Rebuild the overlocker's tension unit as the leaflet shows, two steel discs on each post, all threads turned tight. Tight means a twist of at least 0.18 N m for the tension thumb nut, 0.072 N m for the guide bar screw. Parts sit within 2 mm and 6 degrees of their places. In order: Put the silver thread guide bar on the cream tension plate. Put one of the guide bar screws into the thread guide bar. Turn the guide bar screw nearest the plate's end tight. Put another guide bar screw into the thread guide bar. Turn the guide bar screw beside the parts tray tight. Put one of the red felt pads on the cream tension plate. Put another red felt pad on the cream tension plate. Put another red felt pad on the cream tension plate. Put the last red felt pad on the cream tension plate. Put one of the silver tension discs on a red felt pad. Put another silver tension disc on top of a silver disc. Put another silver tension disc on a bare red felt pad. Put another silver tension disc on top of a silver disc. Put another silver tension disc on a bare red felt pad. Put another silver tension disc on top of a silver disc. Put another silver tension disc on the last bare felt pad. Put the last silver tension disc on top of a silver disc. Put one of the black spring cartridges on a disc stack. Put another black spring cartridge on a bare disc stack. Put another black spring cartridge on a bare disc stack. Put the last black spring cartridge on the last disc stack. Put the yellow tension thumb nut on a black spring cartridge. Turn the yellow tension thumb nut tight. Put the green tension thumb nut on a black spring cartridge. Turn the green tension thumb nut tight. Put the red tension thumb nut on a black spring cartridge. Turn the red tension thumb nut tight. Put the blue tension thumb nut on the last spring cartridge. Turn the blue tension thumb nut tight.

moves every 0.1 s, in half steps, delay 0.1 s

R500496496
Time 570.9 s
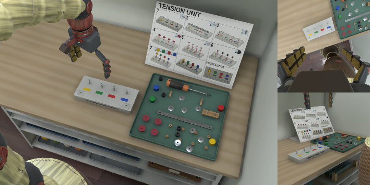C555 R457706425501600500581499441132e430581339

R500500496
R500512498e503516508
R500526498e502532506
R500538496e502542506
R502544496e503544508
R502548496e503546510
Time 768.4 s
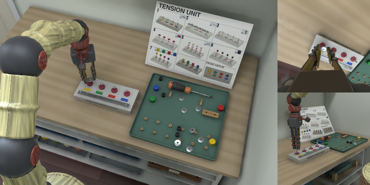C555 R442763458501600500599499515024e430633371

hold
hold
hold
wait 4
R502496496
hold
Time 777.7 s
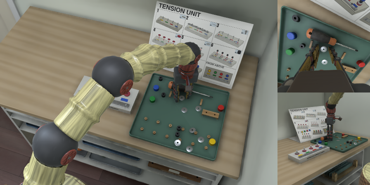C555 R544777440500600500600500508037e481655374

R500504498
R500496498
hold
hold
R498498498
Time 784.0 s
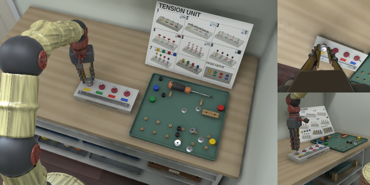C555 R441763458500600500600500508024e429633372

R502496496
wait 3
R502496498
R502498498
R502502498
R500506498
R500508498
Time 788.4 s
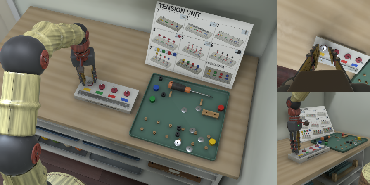C555 R441766458500600501600500508035e430635373

R567466477
R588482472
R598496467
R602498465
R602496465
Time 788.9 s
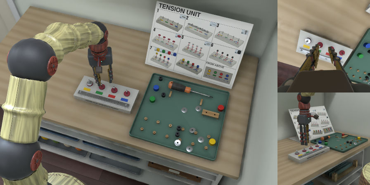C555 R463760452500600500600500508035e437632367

R602496465
R602496465
R602498465
R602498467
R602498467
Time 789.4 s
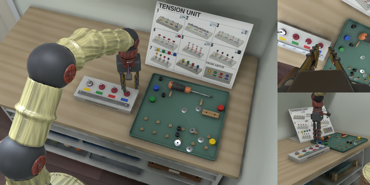C555 R490760442499600500600501508035e448632364

R602496467
R602496465
R602496465
R602496465
R600498467
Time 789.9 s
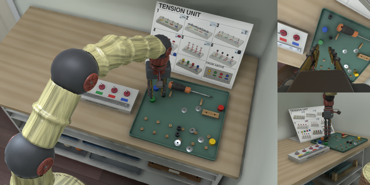C555 R519760433499600500600501508035e461635363

R598500467
R590504469
R576516474
R555528480
R533536488
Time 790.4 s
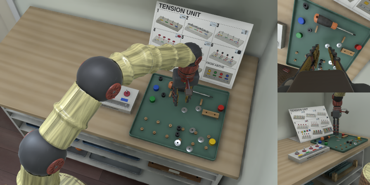C555 R543763426499600500600501508035e474642362

R516534493
R504526498
R500514498
R498506498
hold
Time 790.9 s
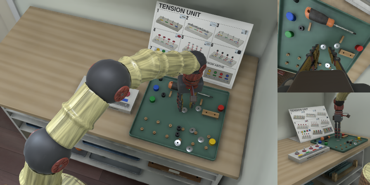C555 R546771424500600500600500508035e479646364

hold
hold
hold
R498496500
R496496500
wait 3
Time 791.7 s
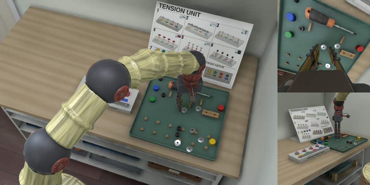C555 R546771425500600500600500508035e479646364

R498512500
R498526500
R498526500
R500514500
R498506498
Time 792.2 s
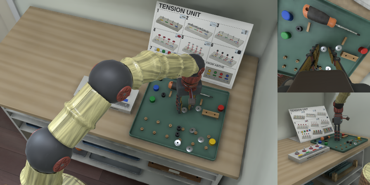C555 R546776425500600500600500508035e480649365

R498500496
hold
hold
hold
R498500498
R498502498
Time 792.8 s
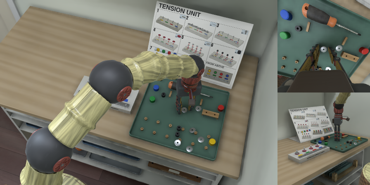C555 R546777425500600500600500508035e480649365

R498502498
R498496498
hold
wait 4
R500498500
R500500500500500500488
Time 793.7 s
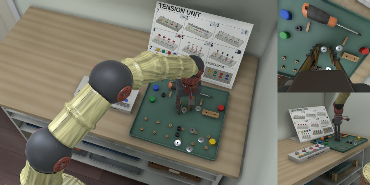C555 R546777425500600500600500508035e480649365

hold
hold
hold
R498500498
hold
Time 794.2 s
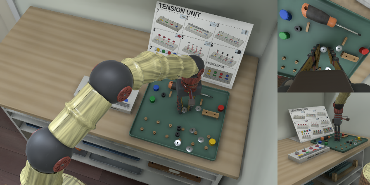C555 R546777425500600500600500508025e480649366

hold
hold
R498500498
R498504498
R498506498
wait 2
R498504498
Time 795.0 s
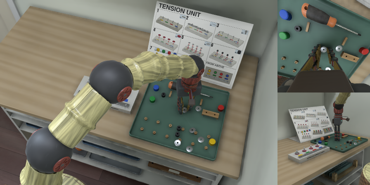C555 R546777425500600500600500508024e481650366

R498502498
R498500498
hold
R498498498
R498496498
R496484498
R492468499
R474456506
R451454514
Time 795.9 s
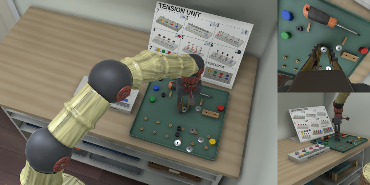C555 R545775425500600500600500508024e479648365

R421462522
R402470529
R394476532
R394478532
R396480532
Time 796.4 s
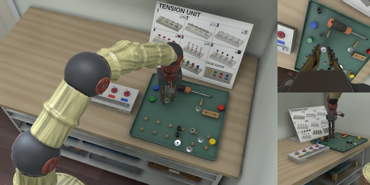C555 R524766432501600500600499508024e466639364

R396482532
R394486530
R394488530
R394490530
R394494530
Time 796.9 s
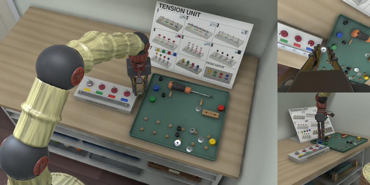C555 R495762441501600500600499508024e451633364

R396496532
R400496529
R410496527
R422498524
R437500519
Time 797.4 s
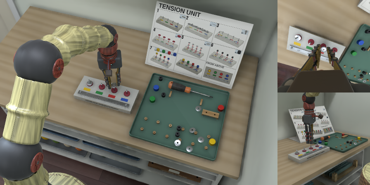C555 R467761450501600500600499508024e440632367

R449500514
R467504508
R480506503
R490502501
R498498498500500502500
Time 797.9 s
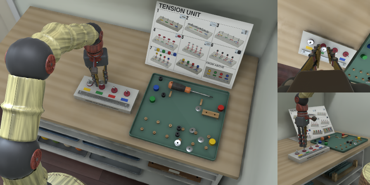C555 R455763453501600500600499508024e435633369

hold
hold
R500496498
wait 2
R502496496
hold
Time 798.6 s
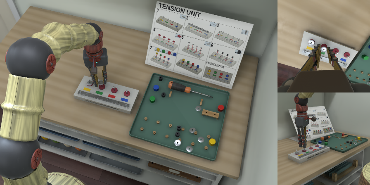C555 R455763454500600500600500508024e435633369

hold
hold
R500498498
R502500500
R502502500
R502504498
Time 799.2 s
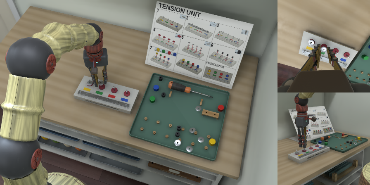C555 R455763454500600500600500508024e435633370

R500506496
R498508496
R498506496
R502504498
R504500498
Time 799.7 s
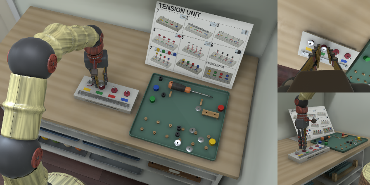C555 R455766454500600500600500508024e435634371

R502498500
hold
R500496496
R500498494
hold
